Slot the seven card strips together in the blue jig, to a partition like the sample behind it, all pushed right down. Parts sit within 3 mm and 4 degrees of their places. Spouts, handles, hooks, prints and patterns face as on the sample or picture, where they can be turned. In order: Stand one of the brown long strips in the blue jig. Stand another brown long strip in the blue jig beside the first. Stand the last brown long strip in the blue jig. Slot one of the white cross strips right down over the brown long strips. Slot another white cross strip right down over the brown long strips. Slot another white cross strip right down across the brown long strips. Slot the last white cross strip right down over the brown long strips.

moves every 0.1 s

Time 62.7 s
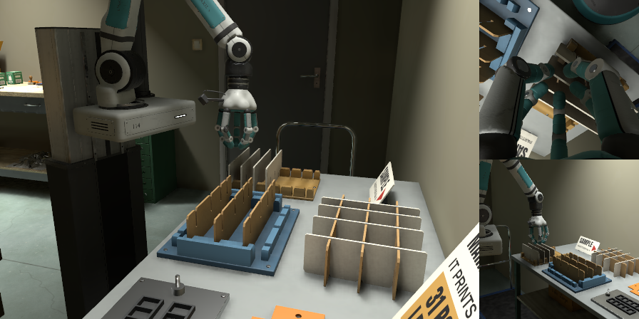C516 R496569527497599486563513577030t500477646i522493647m514519647r487519647l477493647e429433549

R500500512502519497500
R499500511502518497500
R499500511502518497500
R500500511502519497500
R500500512502519498500
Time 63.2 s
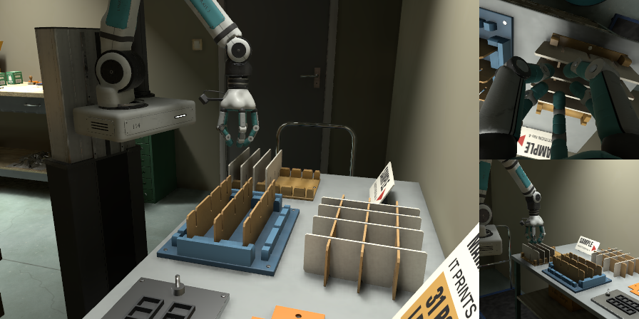C516 R496569534498599490586507551030t500477646i522493647m514519647r487519647l477493647e428433550

R500501511502519498500
R500501511502519498500
R499501511502519498500
R499502512502519498500
R500502511502519498500
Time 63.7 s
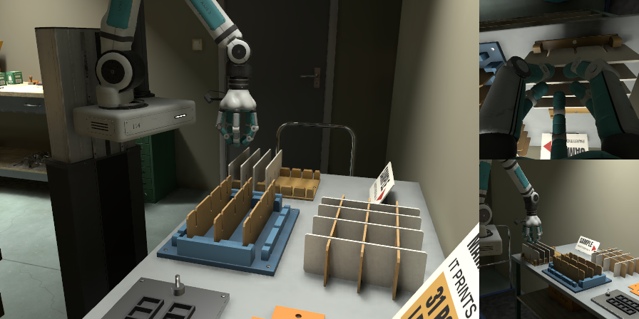C516 R497570540498600494598503518030t500477646i522493647m514519647r487519647l477493647e428433551

R500503511502519498500
R500503511503519498500
R500505510503519498500
R500506508502519499500
R499508506502518499500
